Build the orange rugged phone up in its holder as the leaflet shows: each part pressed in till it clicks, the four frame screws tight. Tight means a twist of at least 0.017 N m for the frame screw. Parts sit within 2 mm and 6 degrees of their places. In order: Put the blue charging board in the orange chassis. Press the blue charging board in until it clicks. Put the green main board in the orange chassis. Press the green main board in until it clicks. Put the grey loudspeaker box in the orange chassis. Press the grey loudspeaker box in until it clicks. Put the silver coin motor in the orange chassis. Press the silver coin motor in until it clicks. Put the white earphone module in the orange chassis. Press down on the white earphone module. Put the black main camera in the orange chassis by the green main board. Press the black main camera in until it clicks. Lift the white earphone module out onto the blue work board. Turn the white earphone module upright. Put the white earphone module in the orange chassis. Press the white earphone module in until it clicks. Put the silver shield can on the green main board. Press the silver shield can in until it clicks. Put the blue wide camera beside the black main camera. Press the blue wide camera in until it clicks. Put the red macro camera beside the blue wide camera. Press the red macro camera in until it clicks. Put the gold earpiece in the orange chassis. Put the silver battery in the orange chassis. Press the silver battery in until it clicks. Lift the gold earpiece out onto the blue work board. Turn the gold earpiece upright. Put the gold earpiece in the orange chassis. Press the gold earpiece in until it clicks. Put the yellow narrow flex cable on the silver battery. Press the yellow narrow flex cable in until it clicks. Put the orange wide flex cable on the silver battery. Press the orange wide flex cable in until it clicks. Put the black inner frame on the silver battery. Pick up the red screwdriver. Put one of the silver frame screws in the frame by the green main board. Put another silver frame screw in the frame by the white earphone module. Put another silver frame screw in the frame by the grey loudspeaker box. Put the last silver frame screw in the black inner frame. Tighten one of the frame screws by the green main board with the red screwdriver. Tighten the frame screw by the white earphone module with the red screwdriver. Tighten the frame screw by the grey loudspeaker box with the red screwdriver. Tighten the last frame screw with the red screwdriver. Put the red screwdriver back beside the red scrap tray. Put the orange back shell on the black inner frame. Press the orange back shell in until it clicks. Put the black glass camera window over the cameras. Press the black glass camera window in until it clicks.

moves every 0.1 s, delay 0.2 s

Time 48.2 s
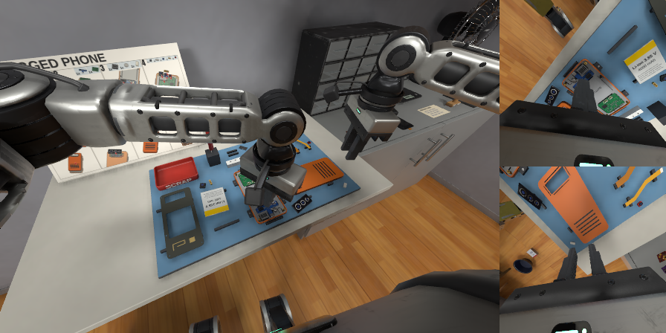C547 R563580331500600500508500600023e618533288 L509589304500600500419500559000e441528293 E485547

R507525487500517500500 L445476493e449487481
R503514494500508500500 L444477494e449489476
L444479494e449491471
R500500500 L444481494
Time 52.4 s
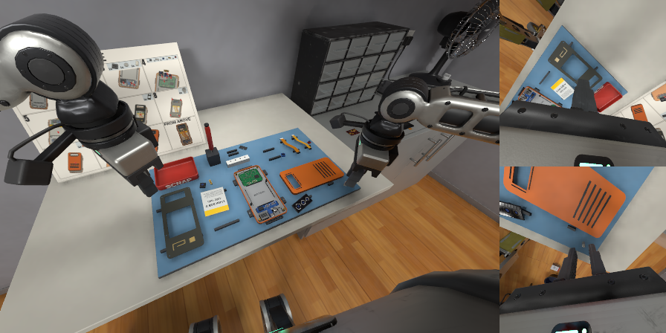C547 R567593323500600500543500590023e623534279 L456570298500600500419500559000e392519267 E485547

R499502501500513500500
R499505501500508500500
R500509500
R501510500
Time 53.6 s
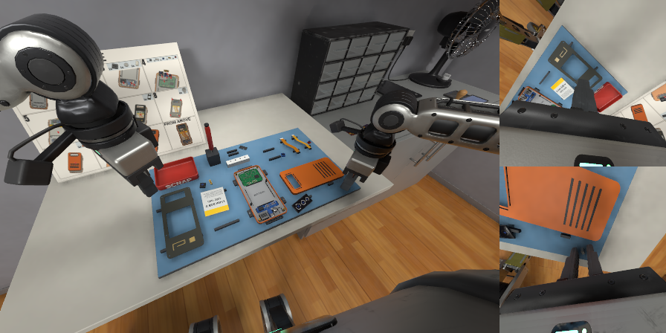C547 R566599324500600500561500579016e622535279 L456570298500600500419500559000e392519267 E485547

hold
R500500500500500500497
hold
hold
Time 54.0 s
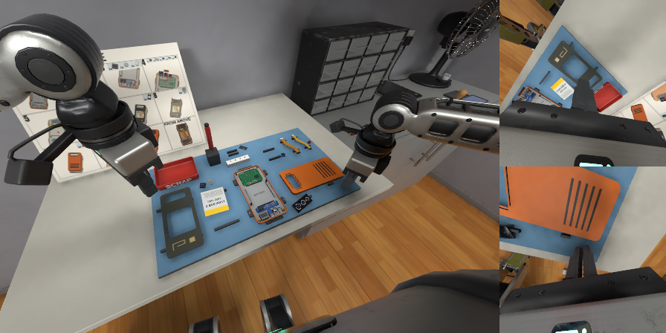C547 R566599324500600500561500579005e622535279 L456570298500600500419500559000e392519267 E485547

R500500500500500500512
hold
hold
hold
R500497500
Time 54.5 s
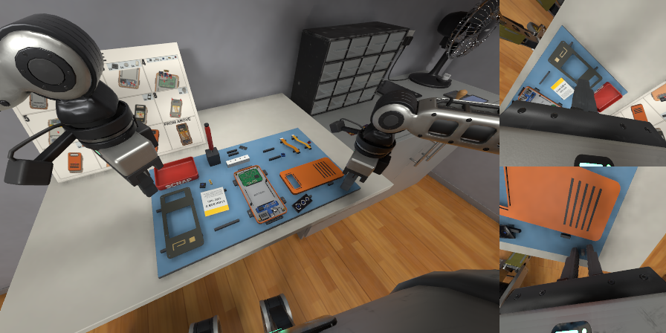C547 R566599324500600500561500579016e622535279 L456570298500600500419500559000e392519267 E485547

R500491500
R500487500
R500486500
R500489500
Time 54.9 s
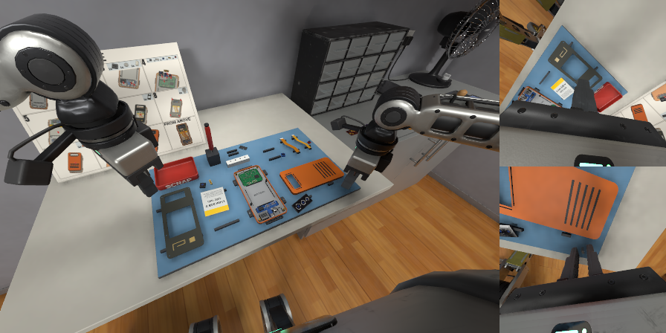C547 R566597324500600500561500579016e622535279 L456570298500600500419500559000e392519267 E485547

hold
hold
hold
R500499500498492502500
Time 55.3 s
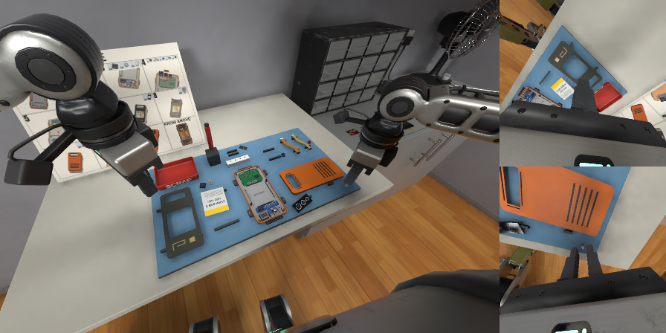C547 R566593324500600500561500579016e623534279 L456570298500600500419500559000e392519267 E485547

R500498500495482505500
R501498501494474507500
R501498500494469509500
R500499499494467511500
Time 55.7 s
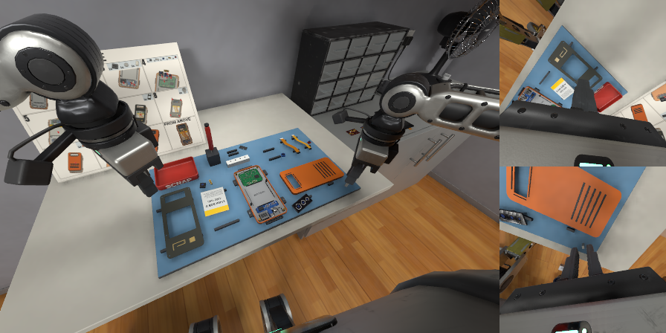C547 R566592324496600495546506589016e623534279 L456570298500600500419500559000e392519267 E485547

R500499500494467512500
R500499500495467513500
R500500500497467515500
R500500499498467516500
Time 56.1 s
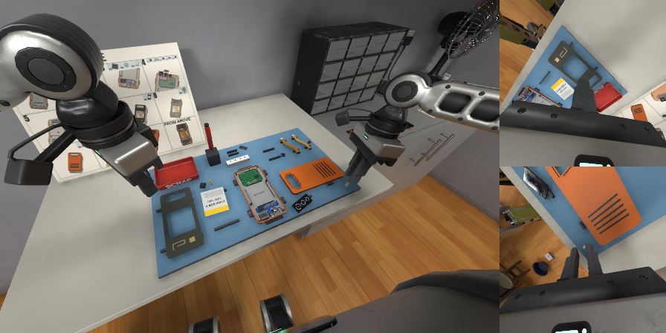C547 R567592324485597481496519598016e622534280 L456570298500600500419500559000e392519267 E485547

R500500500499468516500e498499506
R500500500499470517500
R500500500500472518500
R500502500501477515500
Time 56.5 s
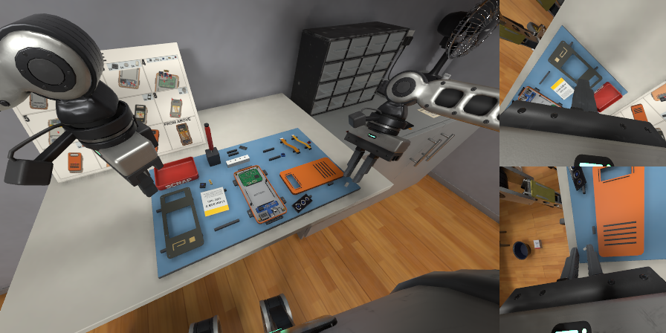C547 R567592324474591468447514583016e621535282 L456570298500600500419500559000e392520267 E485547

R500502501501483511500
R500501500500491506500
hold
hold
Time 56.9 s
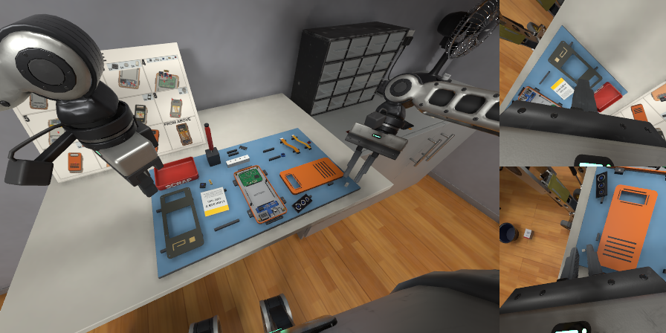C547 R567592324468585459422501563016e620536284 L456570298500600500419500559000e392520267 E485547

hold
R500507500
R500513500
R500514500
R501510501
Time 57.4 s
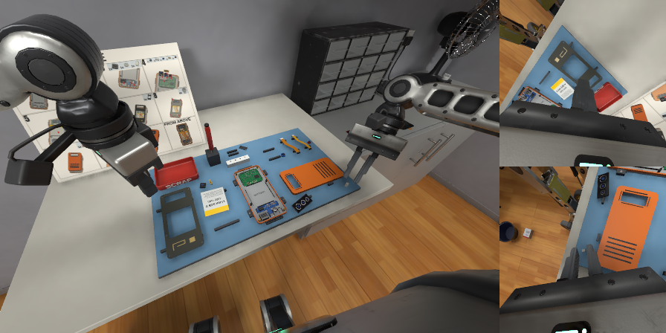C547 R567594324467585459422500562016e620537284 L456570298500600500419500559000e392520267 E485547

R501506500
R500503500
hold
hold
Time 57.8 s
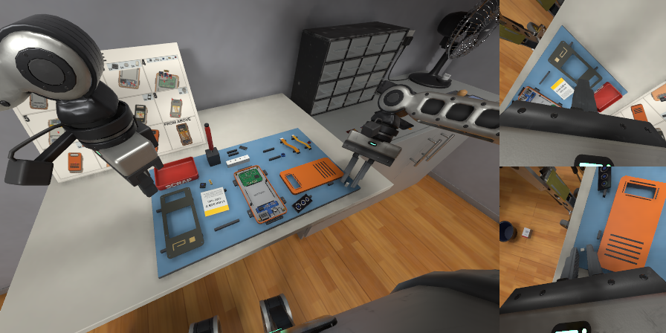C547 R567598324468585459422500562016e619538285 L456570298500600500419500559000e392520267 E485547

R500500500501500500496
hold
R500500500500500500500
hold
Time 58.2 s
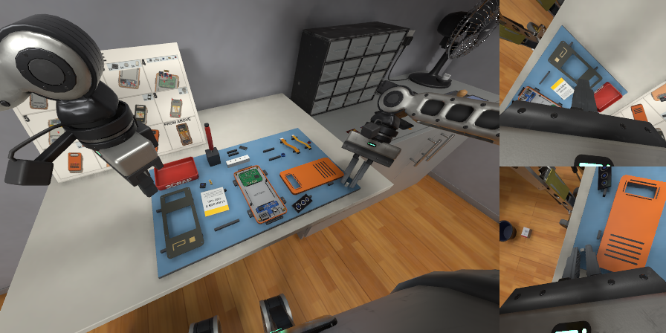C547 R567598324468585459422500562012e619538285 L456570298500600500419500559000e392520267 E485547

R500500500500500500495
hold
R500500500500500500497
hold
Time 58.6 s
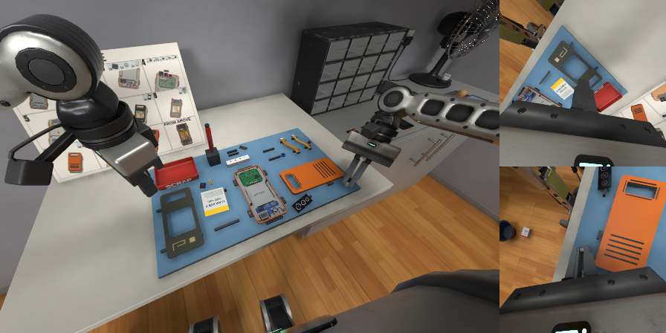C547 R567598324468585459422500562006e619538285 L456570298500600500419500559000e392520267 E485547

hold
R500500500500500500506
hold
hold
hold
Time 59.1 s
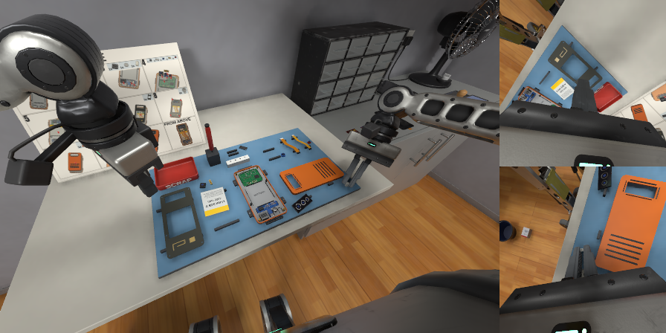C547 R567598324468585459422500562006e619538285 L456570298500600500419500559000e392520267 E485547

hold
R500493500
R500484500
R500475500
R499472501
R492477506505500496500
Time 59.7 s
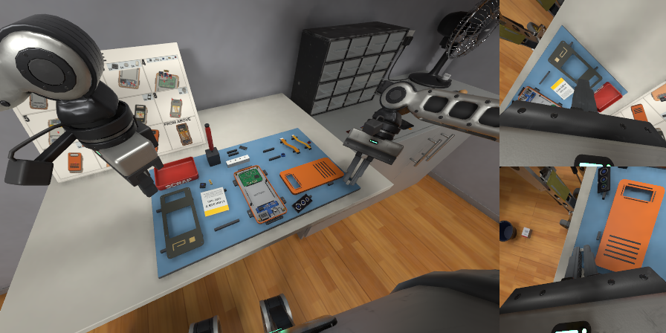C547 R567595324468585459422500562006e620537284 L456570298500600500419500559000e392520267 E485547

R484485512510500491500
R478492518516500487500
R475496522521500484500
R474499523523500482500
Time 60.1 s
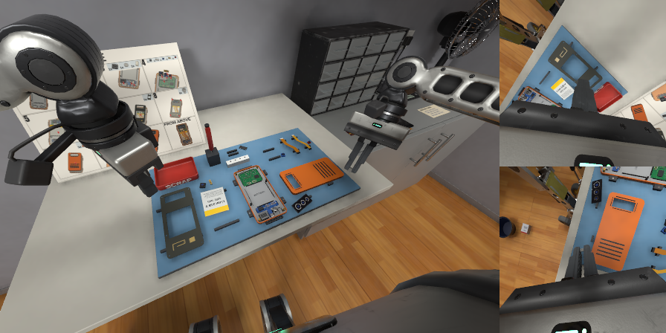C547 R563585327473590466422500562006e619536286 L456570298500600500419500559000e392520267 E485547

R474500523523500482500
R475500523523500482500e475500529
R475501523523500482500e469501531
R475502523522500482500e465503531
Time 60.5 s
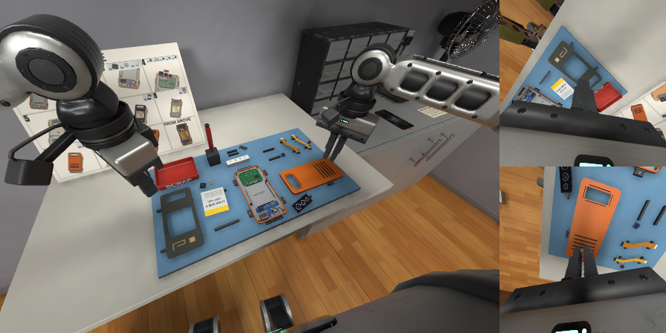C547 R552584336499600498422500562006e612537296 L456570298500600500419500559000e392519267 E485547

R475504521521500483500e462505529
R478505518518499487500e467506522
R483508514512499491500e474507515
R492516507506500495500e484506508
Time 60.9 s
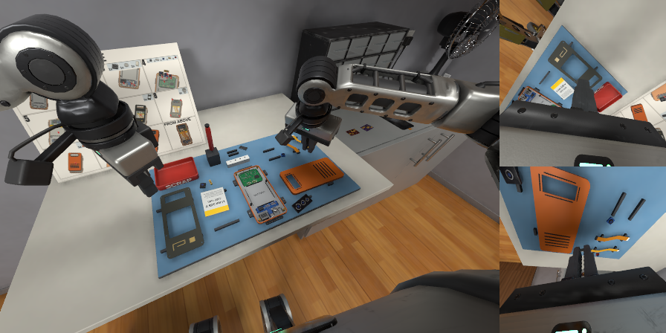C547 R541585346525592531422500562006e597538309 L456570298500600500419500559000e392519267 E485547

R498522502
R500522500
R500519500
R500513500
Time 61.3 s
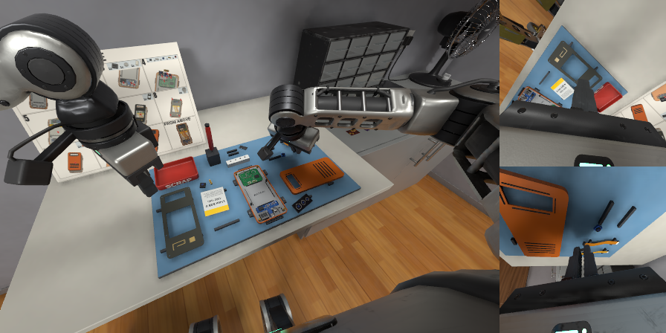C547 R536591350533585541422500562006e589540313 L456570298500600500419500559000e392519267 E485547

R500507500
R500504500
hold
R500501500
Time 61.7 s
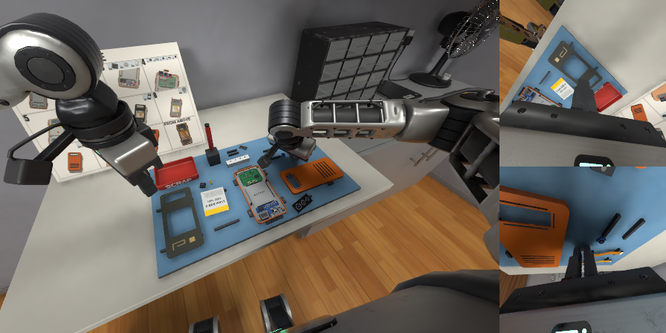C547 R536597350532585541422500562006e589543313 L456570298500600500419500559000e392519267 E485547

R500500500500500500510
hold
hold
hold
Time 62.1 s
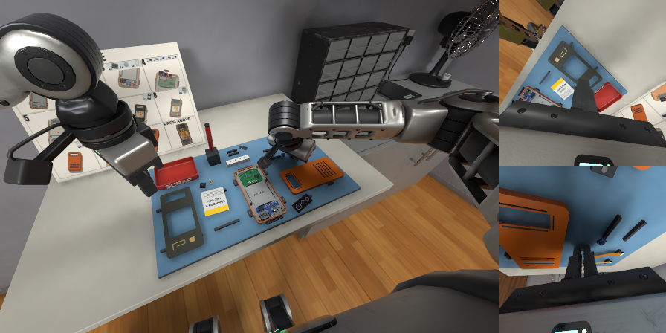C547 R536598350532585541422500562008e589543313 L456570298500600500419500559000e392519267 E485547

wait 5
R500496500
R500489500
R500478500
R500472500
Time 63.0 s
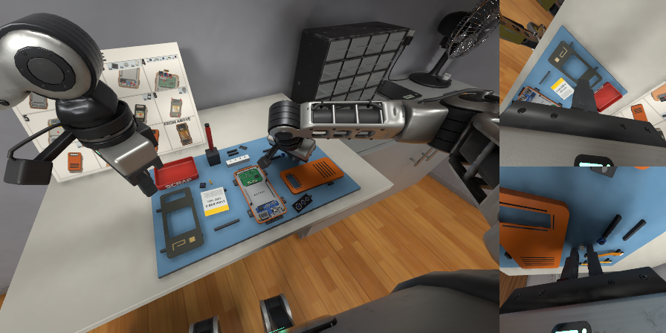C547 R536597350532585541422500562016e589543313 L456570298500600500419500559000e392519267 E485547

R500481499
hold
hold
hold
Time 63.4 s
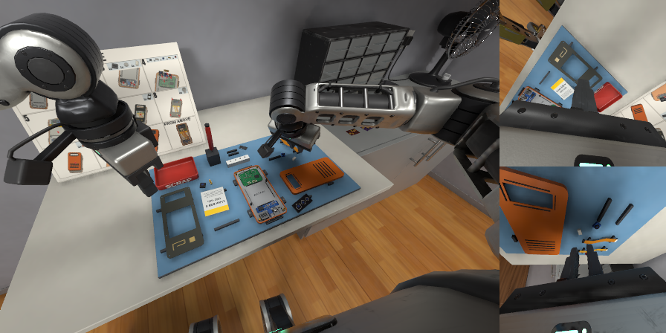C547 R536588350532585541422500562016e589539313 L456570298500600500419500559000e392519267 E485547

hold
R500499501493500506519
R500498500485500512500
R500499499480500516500
R499502499477500518500
